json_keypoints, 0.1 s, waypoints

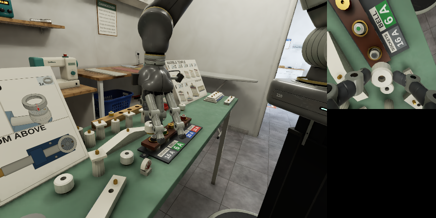R 521 -147 117, 0 0 -100, -18 98 0, 34, tips 0 -30 175, 30 126 155, 0 28 177, -30 126 156. Base. Camera 637 325 340, -29 -89 -34, -96 28 7
{"arm": {"points": [520.5, -147.0, 237.5, 525.8, -173.7, 117.5, 515.9, -120.2, 117.5], "thumb": [0.0, -29.6, 175.4], "index": [30.3, 126.3, 155.4], "middle": [0.0, 28.1, 176.8], "ring": [-30.3, 126.0, 155.6]}, "base": [0.0, 0.0, 0.000]}

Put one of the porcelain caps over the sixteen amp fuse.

{"arm": {"points": [519.8, -147.5, 237.7, 533.1, -162.3, 117.7, 507.2, -132.6, 117.6], "thumb": [0.0, -18.8, 172.5], "index": [30.3, 126.7, 155.7], "middle": [0.0, 14.2, 172.6], "ring": [-30.3, 126.5, 155.5]}, "base": [0.2, 0.0, 0.000]}
